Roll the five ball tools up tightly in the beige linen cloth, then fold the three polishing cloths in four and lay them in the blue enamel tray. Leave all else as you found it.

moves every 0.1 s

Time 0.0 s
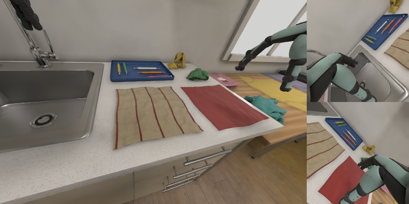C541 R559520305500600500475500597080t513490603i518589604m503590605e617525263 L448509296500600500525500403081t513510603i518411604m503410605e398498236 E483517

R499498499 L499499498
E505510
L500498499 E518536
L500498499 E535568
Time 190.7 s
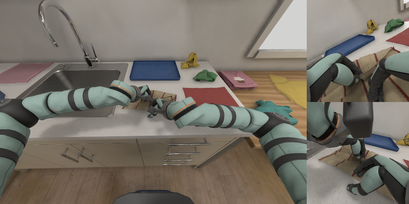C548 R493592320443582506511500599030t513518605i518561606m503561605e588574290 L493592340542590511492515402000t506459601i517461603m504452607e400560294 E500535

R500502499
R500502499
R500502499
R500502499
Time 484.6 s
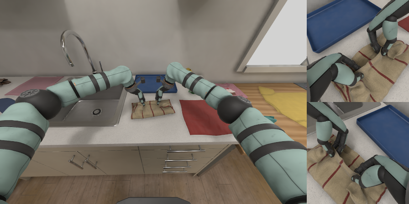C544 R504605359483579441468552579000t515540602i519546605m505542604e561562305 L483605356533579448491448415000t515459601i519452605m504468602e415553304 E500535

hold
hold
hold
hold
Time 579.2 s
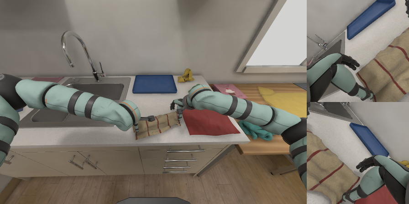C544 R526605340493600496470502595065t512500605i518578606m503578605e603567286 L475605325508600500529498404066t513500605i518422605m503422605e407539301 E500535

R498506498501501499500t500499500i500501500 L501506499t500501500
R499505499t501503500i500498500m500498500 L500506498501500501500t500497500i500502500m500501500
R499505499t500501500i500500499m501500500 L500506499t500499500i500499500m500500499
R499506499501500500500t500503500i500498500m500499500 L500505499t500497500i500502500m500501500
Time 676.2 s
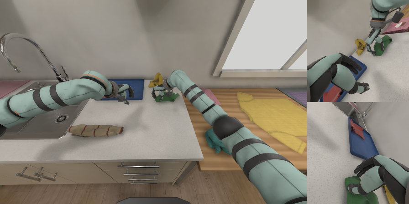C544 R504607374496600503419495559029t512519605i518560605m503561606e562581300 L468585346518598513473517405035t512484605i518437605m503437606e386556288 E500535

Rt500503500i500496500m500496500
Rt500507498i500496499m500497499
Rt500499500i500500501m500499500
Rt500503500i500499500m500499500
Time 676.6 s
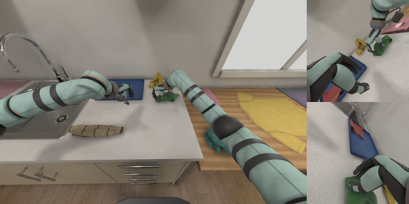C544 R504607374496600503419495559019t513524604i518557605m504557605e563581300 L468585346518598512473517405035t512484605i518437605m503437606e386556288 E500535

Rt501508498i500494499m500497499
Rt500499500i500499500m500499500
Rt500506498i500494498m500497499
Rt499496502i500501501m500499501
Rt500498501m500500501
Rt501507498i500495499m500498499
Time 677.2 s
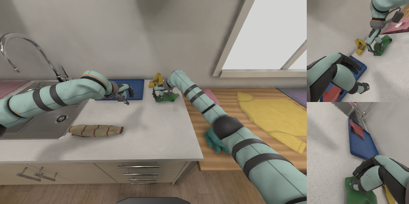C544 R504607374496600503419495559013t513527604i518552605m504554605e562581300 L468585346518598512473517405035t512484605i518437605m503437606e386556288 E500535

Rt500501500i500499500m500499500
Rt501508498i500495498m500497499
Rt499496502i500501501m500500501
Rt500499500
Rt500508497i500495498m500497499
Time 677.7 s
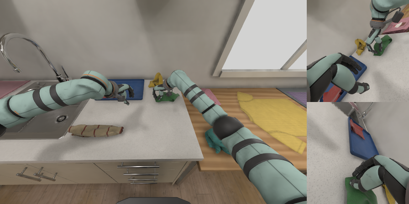C544 R504607374496600503419495559009t513530603i518550605m504553605e562581300 L468585346518598512473517405035t512484605i518437605m503437606e386556288 E500535

Rt500499500i499500500m500499500
Rt500505499i500496499m500498499
Rt499495503i500503502m500499501
Rt500499501i500501500m500499500
Rt501511496i500493497m500495498
Rt500499500i500500501m500499500
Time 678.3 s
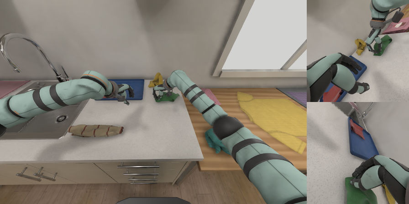C544 R504607374496600503419495559001t513534603i518547604m504549604e563581300 L468585346518598512473517405035t512484605i518437605m503437606e386556288 E500535

Rt501506498i500496499m500498499
Rt501512495i499492497m500497499
Rt500497501i500501500m500501501
Rt501502499i500496499m500499500
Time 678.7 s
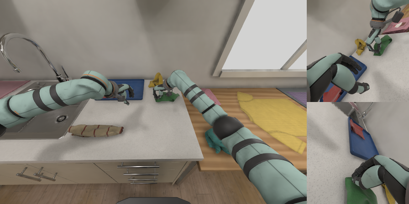C544 R504607374496600503419495559000t513537602i517546604m504547604e563581300 L468585346518598512473517405035t512484605i518437605m503437606e386556288 E500535

Rt500497502i500498501m500498501
Rt500499502i500498501m500497501
Ri500497501m500497501
Rt500503501i500495500m500496501
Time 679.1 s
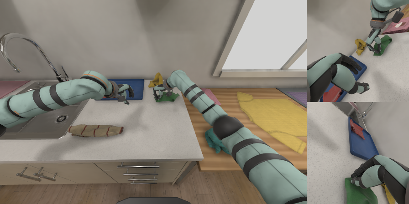C544 R504607374496600503419495559000t512535605i518544606m504544605e563581300 L468585346518598512473517405035t512484605i518437605m503437606e386556288 E500535

Rt500504500i500494498m500495500
Rt500506500i500494498m500494500
Rt502512496i499492497m500496498
Rt504526489i498485493m501493495
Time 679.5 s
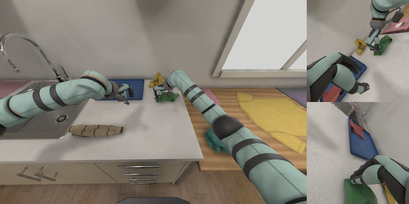C544 R504607374496600503419495559000t511536605i518540605m503540606e563581300 L468585346518598512473517405035t512484605i518437605m503437606e386556288 E500535

Rt506537480i496478487m501488492
Rt506535481m501488493
hold
hold
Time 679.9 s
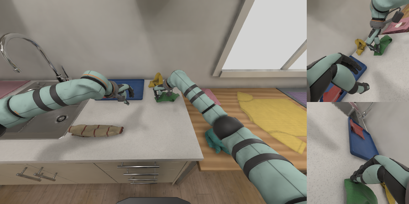C544 R504607374496600503419495559000t511541604i518538604m503540605e563581300 L468585346518598512473517405035t512484605i518437605m503437606e386556288 E500535

R502498498
hold
Rt506530483
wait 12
R501497499
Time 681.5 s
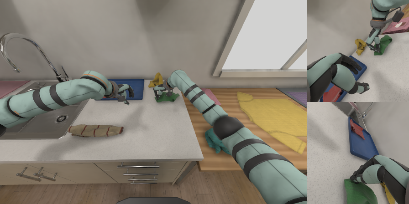C544 R504607374496600503419495559000t511541604i518538604m503540605e563581300 L468585346518598512473517405035t512484605i518437605m503437606e386556288 E500535

R501495499t505525487i497485491m501491495
R501494498t503508496i499497498m501499498
R500493498t502499500i500502501m500500499
R500493499t501491500i500508501m499506500
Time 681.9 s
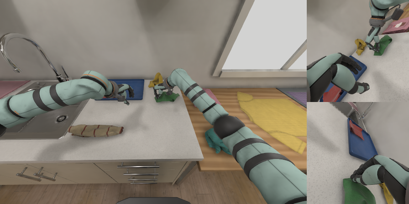C544 R504605374496600503419495559000t511540604i519541605m504543605e563580300 L468585346518598513473517405035t512484605i518437605m503437606e386556288 E500535

R501492499t502494501i500504501m500502500
R501492498t502490501i500508501m500507500
R501492498t502497501i500505501m500501500
R501492499t501494500i500507500m500505500
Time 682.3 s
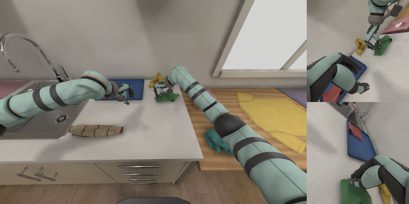C544 R504602374496600503419495559001t513532605i518544606m504547605e563579300 L468585346518598512473517405035t512484605i518437605m503437606e386556288 E500535

R500492499t500499500i500503499m500499500
R500493499t500494500i500509500m500505500
R501493498t500490500i500512500m500510500
R501495498t500490500i500511500m500511500
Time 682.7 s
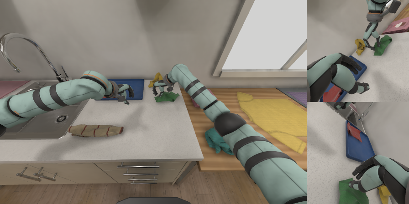C544 R504600374496600503419495559018t512524605i518555606m504555605e563577301 L468585346518598512473517405035t512484605i518437605m503437606e386556288 E500535

Rt500493500
hold
hold
R500500500500507500500
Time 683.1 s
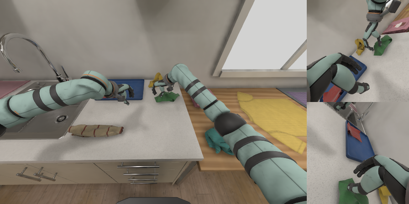C544 R504600374496600503420495560027t512520605i518559606m504560605e563577301 L468585346518598512473517405035t512484605i518437605m503437606e386556288 E500535

R500501501500515500500
R500502501500517500500
R500503501500517500500
R500502501500517499500
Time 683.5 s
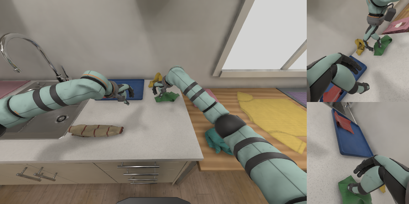C544 R504601375497600503436495576027t512520605i518559606m504560605e564579300 L468585346518598513473517405035t512484605i518437605m503437606e386556288 E500535

R500502501499517499500
R499502502499517500500
R499502502500517500500t500499500i500501500
R500503501500517499500
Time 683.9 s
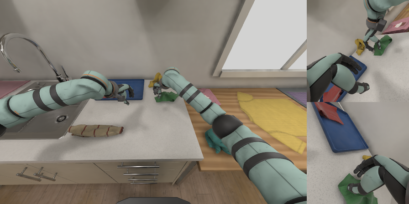C544 R504603376499600503461497592028t512519605i518560606m504560605e562579300 L468585346518598512473517405035t512484605i518437605m503437606e386556288 E500535

R500503500500516499500
R500504500500510500500
R500506499500503500500
R501507498
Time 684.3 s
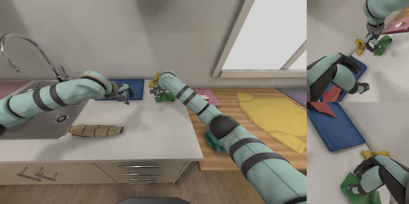C544 R503606377499600502473498596029t512519605i518560606m504560605e559580300 L468585346518598513473517405035t512484605i518437605m503437606e386556288 E500535

R501506499
R501506499
R501506498
R501505498
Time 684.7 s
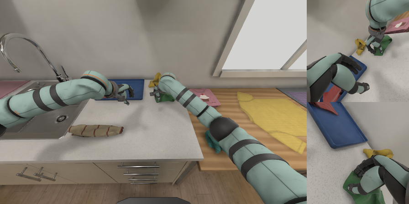C544 R503609377500600502472498596029t512519605i518560606m504560605e559582300 L468585346518598512473517405035t512484605i518437605m503437606e386556288 E500535

R501504499
R501503499
R501503499
R501503499
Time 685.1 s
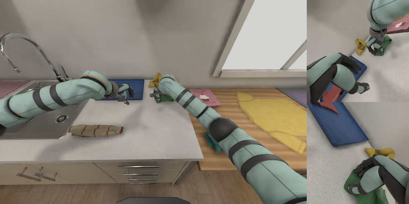C544 R503611377499600503472497596029t512519605i518560606m504560605e559583299 L468585346518598513473517405035t512484605i518437605m503437606e386556288 E500535

hold
R501503498m500501500
Rt501499500
R501503499t501500500i500499500
Rt501504499i500496499m500498499
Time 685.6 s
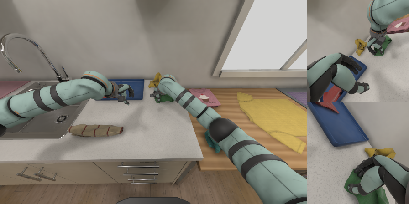C544 R503612377499600502472498596028t512520604i518560606m504560605e559583300 L468585346518598513473517405035t512484605i518437605m503437606e386556288 E500535

Rt501509498i499493498m500496499
Rt502514497i499491498m500495499
Rt502515496i500491498m500495499
Rt502518494i500488497m500494499
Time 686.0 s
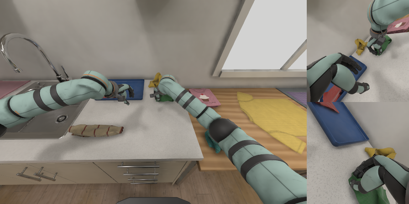C544 R504612377500600502473498596009t514532602i517551604m504555604e559583299 L468585346518598512473517405035t512484605i518437605m503437606e386556288 E500535

Rt501511496i500492497m500495499
Rt500504499i500496499m500498500
Rt500500501i500498500m500499501
Rt500499501i500499500
Rt499498501i500499500
Rt500502500i500497499m500498500
Rt500502500
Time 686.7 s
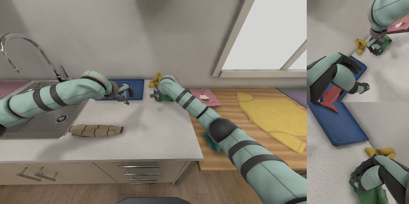C544 R504612377499600503473497596002t514535601i518549603m504551603e559583299 L468585346518598513473517405035t512484605i518437605m503437606e386556288 E500535

Rt501508497i499493498m500496499
Rt501514494i499488496m500494499
Rt502519491i499485494m500493498
Rt503520489i499484493m500494498
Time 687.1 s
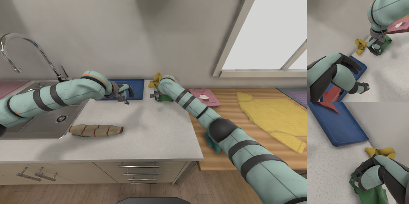C544 R503612377499600503473497596000t514537602i517548604m503547603e559583299 L468585346518598513473517405035t512484605i518437605m503437606e386556288 E500535

R501501499t503521488i499483492m500494497
Rt503521488
Ri501482492
Rm501494498
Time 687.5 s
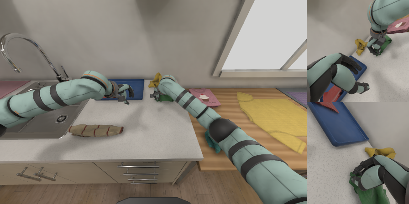C544 R504612377499600503473497596000t515537601i520548604m503546603e559583299 L468584346518598513473517405035t512484605i518437605m503437606e386556288 E500535

Rt502521488
hold
Rt504522488i501482492
Rm500494498
